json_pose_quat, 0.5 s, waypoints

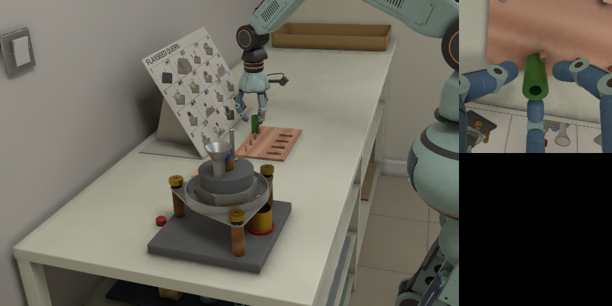R 573 -229 59, 0 0 -100, 27 96 0, 38, tips 0 -27 147, 23 13 147, -24 14 146. Base. Camera 87 1248 647, 33 -85 -41, -94 -34 -5
{"arm": {"position": [0.573, -0.229, 0.059], "rotation": [0.000, -0.137, -0.991, -0.002], "gripper": 0.038, "thumb": [0.000, -0.027, 0.147], "index": [0.023, 0.013, 0.147], "middle": [-0.024, 0.014, 0.146]}, "base": [0.000, 0.000, 0.000]}

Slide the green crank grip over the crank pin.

{"arm": {"rotation": [-0.001, -0.137, -0.991, -0.002], "gripper": 0.015, "thumb": [0.000, -0.015, 0.147], "index": [0.013, 0.007, 0.147], "middle": [-0.014, 0.008, 0.146]}}
